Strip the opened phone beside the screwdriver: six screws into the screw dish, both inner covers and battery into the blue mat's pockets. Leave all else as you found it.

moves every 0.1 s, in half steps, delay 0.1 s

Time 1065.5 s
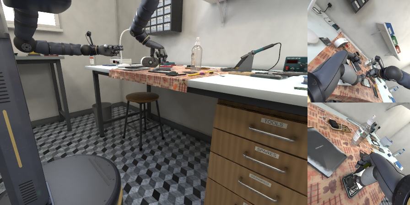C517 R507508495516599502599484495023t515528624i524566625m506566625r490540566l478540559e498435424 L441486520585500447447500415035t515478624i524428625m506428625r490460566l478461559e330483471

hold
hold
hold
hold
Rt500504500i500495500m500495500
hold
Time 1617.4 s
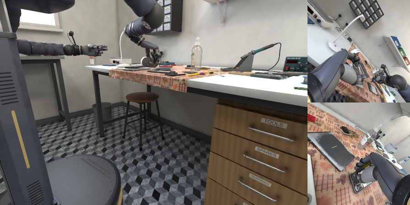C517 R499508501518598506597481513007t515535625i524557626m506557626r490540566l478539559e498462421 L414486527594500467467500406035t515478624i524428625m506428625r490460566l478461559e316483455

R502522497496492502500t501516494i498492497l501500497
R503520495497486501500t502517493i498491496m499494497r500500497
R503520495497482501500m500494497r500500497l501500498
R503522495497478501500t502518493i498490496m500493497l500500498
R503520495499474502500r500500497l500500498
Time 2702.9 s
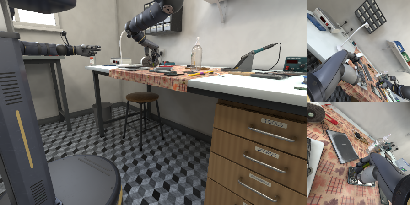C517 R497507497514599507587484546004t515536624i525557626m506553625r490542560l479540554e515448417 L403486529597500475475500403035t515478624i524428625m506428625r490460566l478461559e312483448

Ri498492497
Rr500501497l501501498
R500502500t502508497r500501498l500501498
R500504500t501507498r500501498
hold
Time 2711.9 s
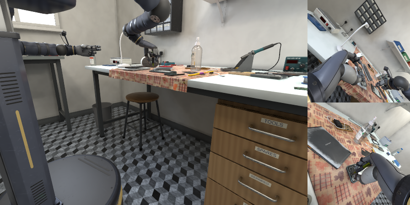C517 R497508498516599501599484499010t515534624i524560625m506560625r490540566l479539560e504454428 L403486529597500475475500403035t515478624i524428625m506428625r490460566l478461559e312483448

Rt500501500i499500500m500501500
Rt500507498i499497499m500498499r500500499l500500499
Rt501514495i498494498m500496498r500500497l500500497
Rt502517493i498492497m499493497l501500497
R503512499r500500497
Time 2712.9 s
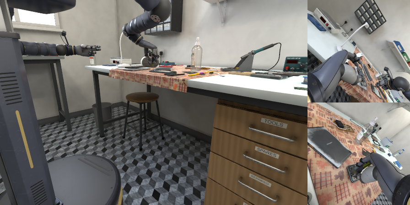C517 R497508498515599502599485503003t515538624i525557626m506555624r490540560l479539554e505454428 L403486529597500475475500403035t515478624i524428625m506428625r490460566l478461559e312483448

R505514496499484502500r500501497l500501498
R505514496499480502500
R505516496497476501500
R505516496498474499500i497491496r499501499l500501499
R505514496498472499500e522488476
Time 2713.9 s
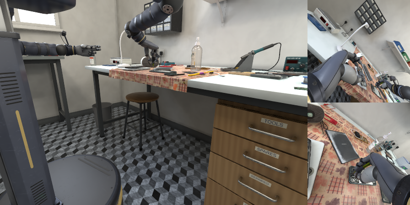C517 R497508497513599509587485547003t515538624i524557625m506554624r490543556l478541551e515449417 L403486529597500475475500403035t515478624i524428625m506428625r490460566l478461559e312483448

R505516496498470499500
R505514496497470501500
R505514496497470501500
R505516496500470500500e516484475
R505516496500470500500
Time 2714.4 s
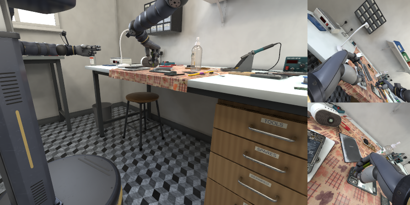C517 R497508497510599512570484570003t515538624i524557625m506555624r490543556l478541551e520445410 L403486529597500475475500403035t515478624i524428625m506428625r490460566l478461559e312483448

R507514497497470501500
R507514497497470501500
R507516497497470501500
R507516497498470499500
R507514497500472500500
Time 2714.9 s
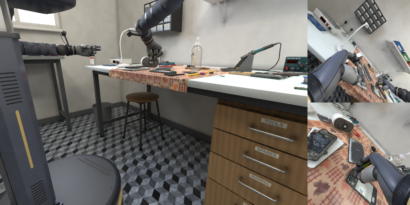C517 R497508497507599514547484587003t515538624i524557625m506554624r490543556l478541551e524440403 L403486529597500475475500403035t515478624i524428625m506428625r490460566l478461559e312483448

R506514499499472502500
R506516499497472501500
R506516499498476499500
R506514499498480499500e505484496
R506514499497482501500
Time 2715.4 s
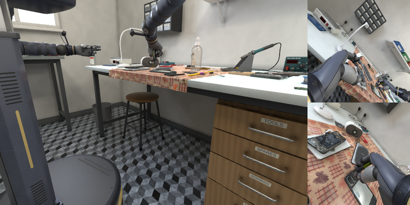C517 R498508497503599516524484596003t515538624i524557625m506554624r490543556l478541551e526436399 L403486529597500475475500403035t515478624i524428625m506428625r490460566l478461559e312483448

R506516499499484502500
R504514498500488500500
R504514498498490499500
hold
hold
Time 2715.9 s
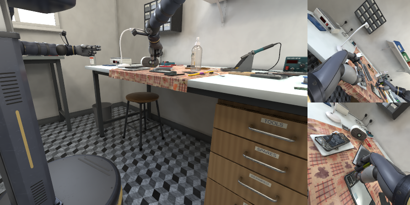C517 R498508496501599516512484598003t515538624i524557625m506555624r490543556l478541551e527432398 L403486529597500475475500403035t515478624i524428625m506428625r490460566l478461559e312483448

hold
Rt501508497i499495498m500499499
Rt500499500i500499500m500499500
Rt500498500i500501500m500501500
Rt500498500i500503500m500503500
Rt500497500i500504500m500505500
Rt500493500i500507500m500509501r500499502l500499502
Rt500493500m500509501r500497503l500499504
Ri500503500m501506501r500498506l500499503
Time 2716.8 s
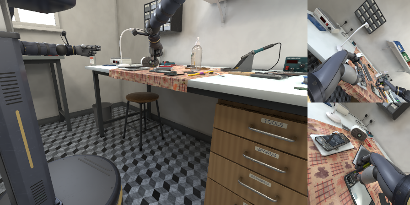C517 R498508497501599516512484598013t515533624i524563626m506560624r490543556l478541552e527432398 L403486529597500475475500403035t515478624i524428625m506428625r490460566l478461559e312483448

Rr500499504l501499505
Rl501499504
R503514499r500500502l501499504
Rr500500502l500500502
R503512499497510501500r500500502
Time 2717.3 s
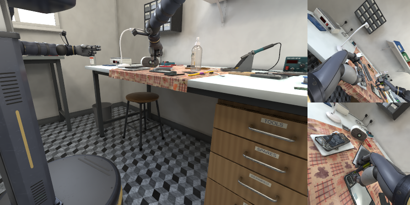C517 R498508497501599516512484598022t515528624i524566626m506566625r490540562l479539558e527432398 L403486529597500475475500403035t515478624i524428625m506428625r490460566l478461559e312483448

R501510498497526501500r500500502
R497510498499546502500r500500502
R497510498499564502500r500500502e481542530
R497510501498572499500e473542549
R496510502498576499500e465546558
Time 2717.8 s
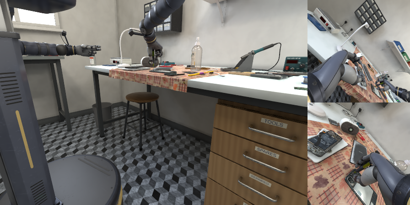C517 R498508497505599515543485589022t515528624i524566626m507566625r490540565l478539559e525438402 L403486529597500475475500403035t515478624i524428625m506428625r490460566l478461559e312483448

R496510502498576499500e459546564
R499510502498576499500e454542568
R499510502498576499500e448540566
R498510503497576501500e443536566
R498510503497570501500e446530558
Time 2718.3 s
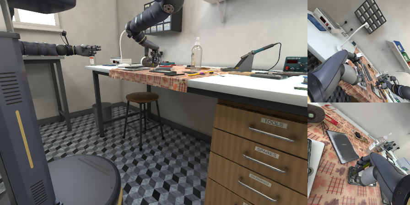C517 R497508497513599508591485540022t515528624i524566626m507566625r490540566l478539559e514449418 L403486529597500475475500403035t515478624i524428625m506428625r490460566l478461559e312483448

R499510502498556499500e455524545
R500510500498536499500e468514527
hold
R501510498499504502500
hold
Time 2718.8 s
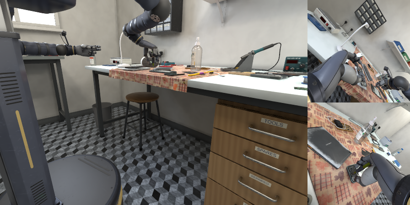C517 R497508498515599501599485499022t515528624i524566625m507566625r490540566l478539559e504454428 L403486529597500475475500403035t515478624i524428625m506428625r490460566l478461559e312483448

hold
hold
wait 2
Rt500504501i500494500m500496501
hold
Rt500504500i499494500m500495500
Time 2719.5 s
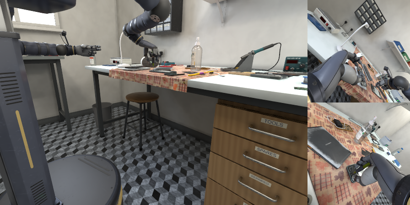C517 R497508498515599501599485498019t515530625i524563626m507564626r490540566l478539559e504454428 L403486529597500475475500403035t515478624i524428625m506428625r490460566l478461559e312483448

Rt500506500i499494500m500494500
Rt500506500m500494500
Rt500505500i500499500
Rt501503498i500496498m500499498
Rt500502499i500497499m500498499
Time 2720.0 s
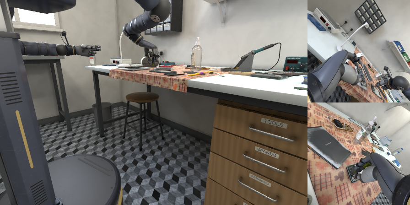C517 R497508498515599501599485498007t515536625i524559626m507558626r490540566l478539559e504454428 L403486529597500475475500403035t515478624i524428625m506428625r490460566l478461559e312483448

R501512498t500503499i500496499m500497499
R502514497t500506499i499496499m500497499
R502516497500498500500t501512496i498493497m499494497r500500497l501500498
R501516498500494500500t502518493i498491496m499492496
R502514497497492501500t502516494i498492497m499493497r500500497l501500497
R502514497497488501500t502516494r500500497
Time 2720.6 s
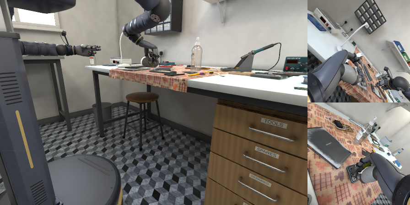C517 R497508498516599502599484500004t515538624i524557625m506556625r490540564l479539558e505454428 L403486529597500475475500403035t515478624i524428625m506428625r490460566l478461559e312483448

R502514497499484502500t502517494i498491497r500500497l501500498
R505514496499480502500t502516494m500496498r500500497l500500498
R505514496499478502500
R503514495497476501500t502514495m500497499r500500497l500500498
R502514497497474501500t501512496i497492497m500498499l500501498
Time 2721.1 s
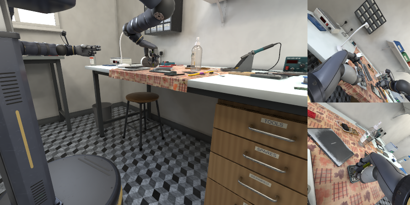C517 R497508497515599504598485516002t515538624i525557626m506554624r490540560l479540554e508452424 L403486529597500475475500403035t515478624i524428625m506428625r490460566l478461559e312483448

R504514498499470502500t501511496m500499499r500501498l500501498
R503514495500470500500i498493498r500501498l500501498e523486475
R503514495498470499500t501510497m501499500
R505514496497470501500t501511496i498491497r499501499l500501499
R505514496499470502500
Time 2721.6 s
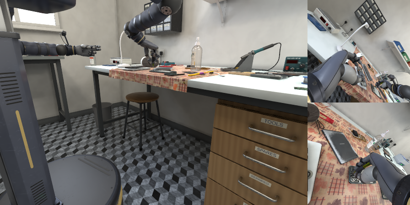C517 R497508497514599508590484542003t515538624i524558626m506554624r490541557l478541551e514449418 L403486529597500475475500403035t515478624i524428625m506428625r490460566l478461559e312483448

R502516497499470502500t501510497i498493498m500499500r499502499
R502516497497470501500t501509498m500500499
R503514495497470501500t501508498i499494498m500501500
R505516496499470502500t501507498
R504516498499470502500t500505498i499495498m500501501r500500501l501500501e516484475
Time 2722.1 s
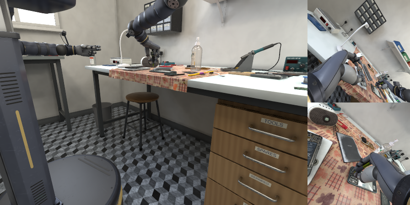C517 R497508497511599511574484565003t515538624i524558626m506555624r490543556l478542551e519445410 L403486529597500475475500403035t515478624i524428625m506428625r490460566l478461559e312483448

R504514498497470501500t500504499r500500502l501499502e517480478
R504516498497468501500t501503499r500499503
R504516498497468501500t501505498l500499502
R503516495499470502500
R505516496500470500500t501506498i498495498
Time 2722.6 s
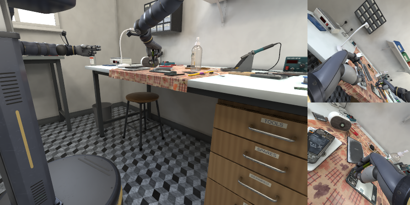C517 R497508497507599513552485584004t515537624i524557626m506555625r490542559l478541553e523440404 L403486529597500475475500403035t515478624i524428625m506428625r490460566l478461559e312483448

R504516498498470499500t502509497i498493497m500499499r500500499l501500499
R504516498497472501500t502513496i498491497m500498499r500501498l501501498
R504514498499474502500t502514495m500497499
R505514496499478502500t502516494i497489496m500496498r500501498
R504516498497480501500i497490496l500501499
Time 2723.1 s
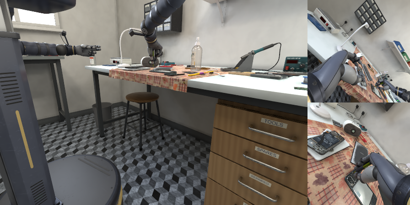C517 R498508497504599516528484595003t514538624i524557626m506555625r490542557l479541552e526436399 L403486529597500475475500403035t515478624i524428625m506428625r490460566l478461559e312483448

R504514498497482501500t503514495e503486502
R504514498497486501500t503513496i498491497m500498500e503488502
R504516498498490499500e502494501
R504516498498494499500i498490496
Rt502512496i498491497m500499499
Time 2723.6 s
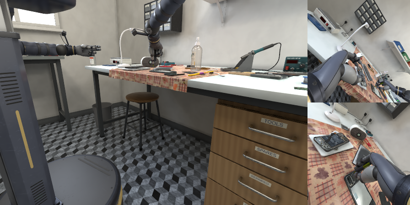C517 R498508497501599516513484598003t515538624i524557626m506554625r490543556l478542551e527432399 L403486529597500475475500403035t515478624i524428625m506428625r490460566l478461559e312483448

Rt502509497i498492497
R504516498499500502500t502507498i498493498m501501500
hold
Rl500499500
Rt501507498i498493497l500499501
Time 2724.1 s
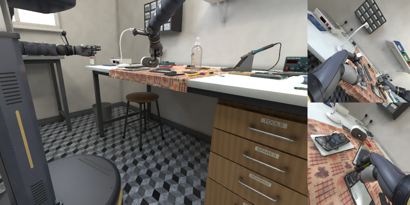C517 R498508496501599516512484598004t515538624i524558626m506555625r490543556l478542551e527432398 L403486529597500475475500403035t515478624i524428625m506428625r490460566l478461559e312483448

Rt501503499i499497499
R503514499t500501500i500501500l500501500
Rt500499500i500502500m500502500
Rt500497500i500503500m500503500
Rt500496500i500503500m500505500
Rt500492500i500507500m500509501r500499502l501499502
